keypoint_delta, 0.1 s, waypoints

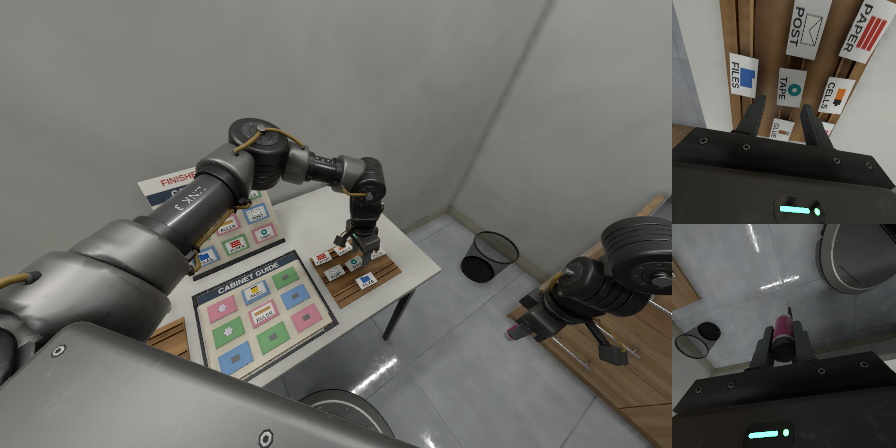R 417 535 174, 0 100 0, -87 0 -48, 25. L 77 588 414, 2 100 -4, -46 4 89, 49. Base. Head 16 47. Camera 640, 0 73 68, 100 0 0

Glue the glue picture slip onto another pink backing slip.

R501500500476500489520499512 L543504532502501498504500500 B500500500 E501499
